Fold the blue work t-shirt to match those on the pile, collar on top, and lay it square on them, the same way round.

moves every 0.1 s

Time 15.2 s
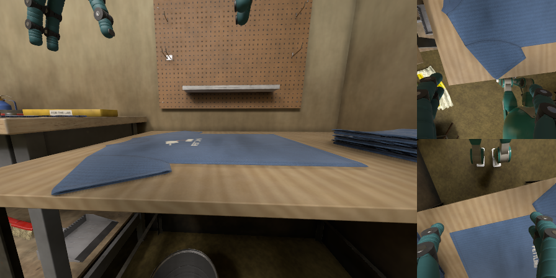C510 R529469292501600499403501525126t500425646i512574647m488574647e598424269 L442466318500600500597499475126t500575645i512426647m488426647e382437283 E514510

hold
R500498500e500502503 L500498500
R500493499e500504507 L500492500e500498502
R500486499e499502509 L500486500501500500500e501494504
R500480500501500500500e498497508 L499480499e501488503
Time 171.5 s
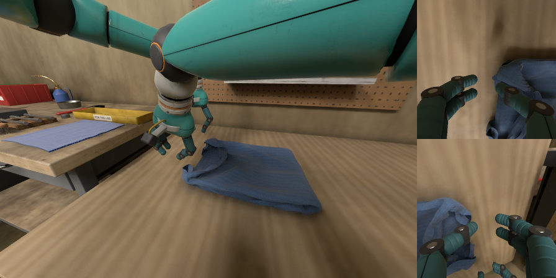C524 R477546330478589539410466527026t500478645i512521646m488522646e538488251 L490546375504599509596499471027t500522645i512478646m488479646e426470330 E542524

hold
hold
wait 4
L500501500
hold
hold
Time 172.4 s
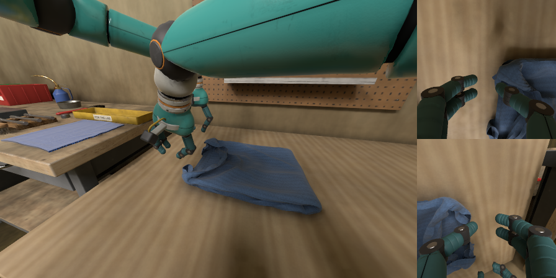C524 R476545330478589539410466527026t500478645i512521646m488522646e538488251 L490546375503599509596500471027t500522645i512478646m488479646e426470330 E542524

hold
R506499498499500499500t500491500i500509500m500509500 L501499500500498500500t500509500i500491500m500491500
R513497496498500498500t500483500i500516500m500516500 L503499499500496500500t500517500i500483500m500483500
R522495493498500497500 L505498498500493500500t500524500i500476500m500476500
R528494490498499497500i500509500 L507497497499491500500t500525500i500475500m500475500
R533494488497499496500t500497500 L509496496499490499500
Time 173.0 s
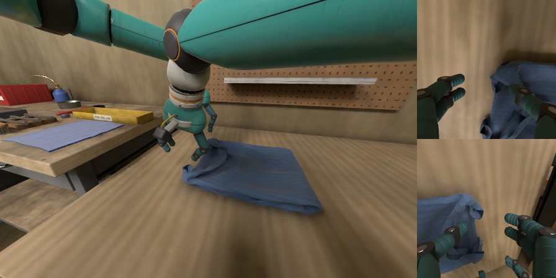C524 R485543327481591537409470528057t500462645i512536646m488536646e546487250 L491545374502600509598499480074t500546646i512455647m488455647e428470330 E542524

R536494488496500495500 L510496495499488499500
R537493488496500495500 L510497495499488499500
R536494488496499495500 L510498495499488499500
R534495489496499495500 L510498495499487500500m500499500
R532496490496500495500 L511498494499487500500
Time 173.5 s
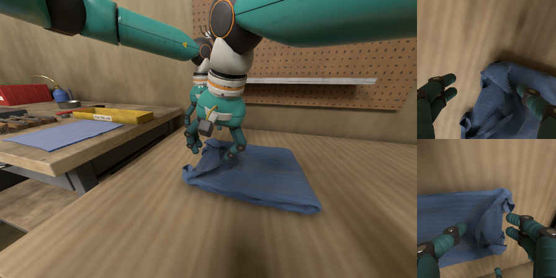C524 R505540321489595530406480528059t500461645i512537646m488537646e560484246 L497543372502600508600498503092t500555646i512446647m488446646e432470331 E542524

R531497490496500495500e517490494 L511499494499487499500
R529498491496500496500e517491494 L511500494499486499500
R528498492497500497500 L511500493499486499500
R526499492497500498500 L511502492498485500500
R524498493498500497500 L512500491499484500500
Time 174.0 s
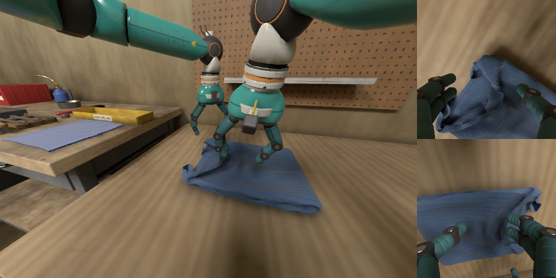C524 R521539316496597525405488529059t500461645i512537646m488537646e569480243 L503543368501600506595497530092t500555646i512446647m488446647e436470332 E542524

R522499494498500498500 L512501490499485500500
R522499494497500498500 L511502489499485499500
R522499494497500498500 L512502489499484499500
R521499494498500498500 L512502488499485499500
R521499494498500498500 L512502488499485500500
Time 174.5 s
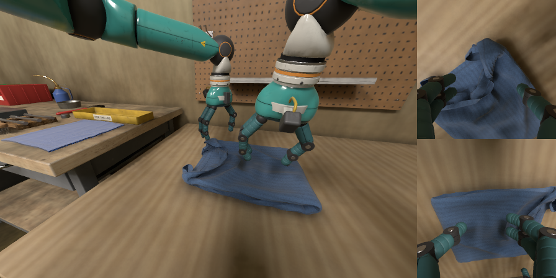C524 R533538312499598521405493529059t500461645i512537646m488537646e576479239 L509544362501600505583497556092t500555646i512446647m488446647e440472332 E542524

R521499494498500498500 L511502488499484500500
R522500494498500498500 L511503487499484500500
R523500494497500498500 L510504487499485499500
R524500494497500498500 L510504486499485499500
R525499493498500498500 L509505486499484500500
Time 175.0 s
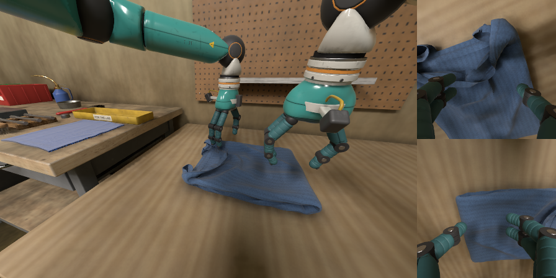C524 R545538309503599516404498530059t500461645i512537646m488537646e581478235 L515546355501600503563497578092t500555646i512446647m488446647e444473332 E542524

R528500493498499498500 L509505486498485500500
R531501493497500499500 L509509486498485500500
R532502494497500501500 L508513485499485500500
R532502495498500501500e511497490 L506516485499486500500
R529502497498500500500 L505516487499488500500
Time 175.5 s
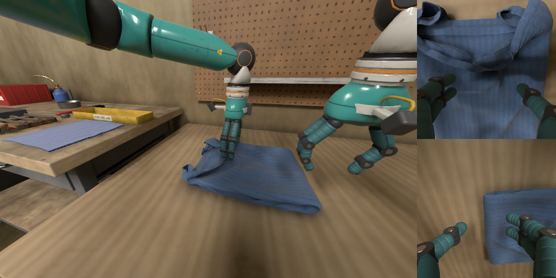C524 R561539305503599512404500529059t500461645i512537646m488537646e588478229 L520551347500600501539499592092t500555646i512446647m488446647e448476332 E542524

R522501498498500500500 L503513490500491500500
R515502498 L502510493500494500500
R508500499 L501505496500497500500
R503500500
hold
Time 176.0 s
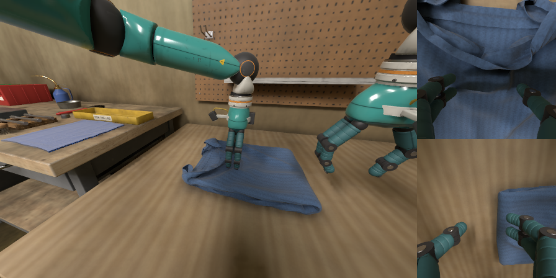C524 R568539304503599510404500529059t500461645i512537646m488537646e590478228 L521556344500600501529499596092t500555646i512446647m488446647e449479331 E542524

hold
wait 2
L499502500
L497504501
L494506502499499500500
L492507502
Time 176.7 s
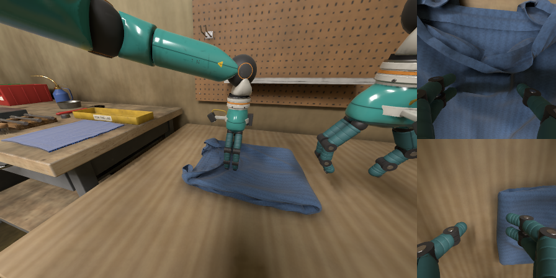C524 R568539304503599510404500529059t500461645i512537646m488537646e590478228 L519557344500600500529500596092t500555646i512446647m488446647e448479331 E542524

L490506503
L488504504
L486502505
L485502504
L485501504
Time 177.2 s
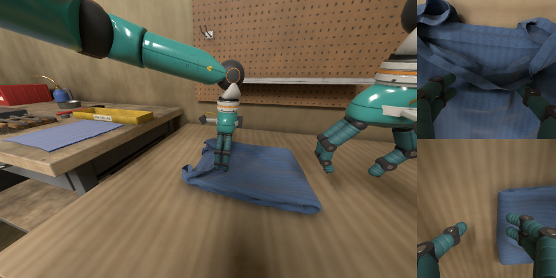C524 R568539304503599510404500529059t500461645i512537646m488537646e590478228 L513560346500600500528500596092t500555646i512446647m488446647e442479331 E542524

L485501505
L485501505500500499500e487494500
L486502504
L485502504
L485503504
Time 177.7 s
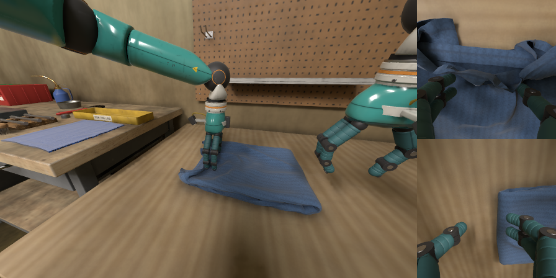C524 R568539304503599510404500529059t500461645i512537646m488537646e590478228 L505560348501600500528500596092t500555646i512446647m488446647e435478331 E542524

L485502505
L486501505
L485501505
L485501504
L484501504
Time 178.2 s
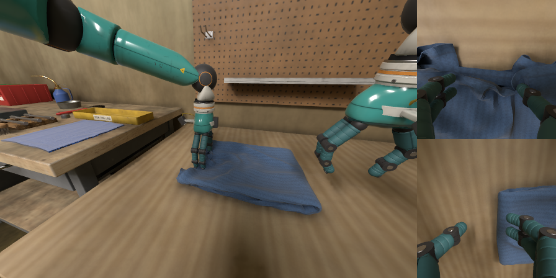C524 R568539304503599510404500529059t500461645i512537646m488537646e590478228 L496561351501600500528500596092t500555646i512446647m488446647e429476330 E542524

L484501505
L485501505
L487500504
L488498504
L489495504
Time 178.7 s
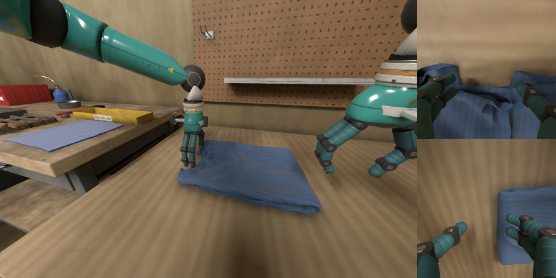C524 R568539304503599510404500529059t500461645i512537646m488537646e590478228 L489561353500600500528500596092t500555646i512446647m488446647e423475329 E542524

L490490503
L492486502
L495484502
L498485501
L500485501
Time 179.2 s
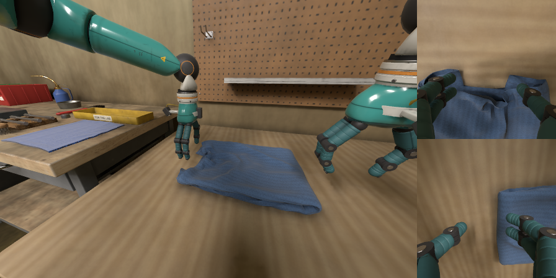C524 R568539304503599510404500529059t500461645i512537646m488537646e590478228 L485554354501600500528500596092t500555646i512446647m488446647e419471328 E542524

L501485501
L501485502
L501485503
L501486503
L501488502
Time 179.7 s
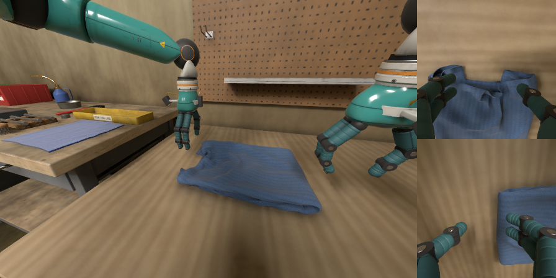C524 R568539304503599510404500529059t500461645i512537646m488537646e590478228 L486546356501600500528500596092t500555646i512446647m488446647e418468328 E542524

L502491502
L501493501
hold
L500499500
hold
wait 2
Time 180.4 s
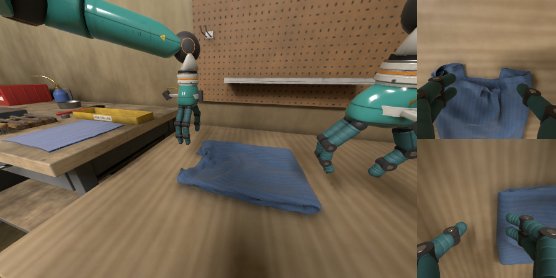C524 R568539304503599510404500529059t500461645i512537646m488537646e590478228 L486543356500600500528500596092t500555646i512446647m488446647e418467328 E542524

R499500500
R497500501 B501498500
R496500501 B502496500
R496500501 B502495500
R495500501 L501500500 B502495501
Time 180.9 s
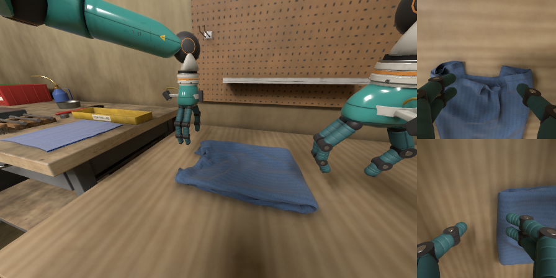C524 R567539305503599510404500529059t500461645i512537646m488537646e588478228 L486543356500600500528500596092t500555646i512446647m488446647e418467328 E542524

R493500502 B503494501
R492500502 B504492501
R492500502 B504491500
R492500502 B505491500
R490500503 B505490501
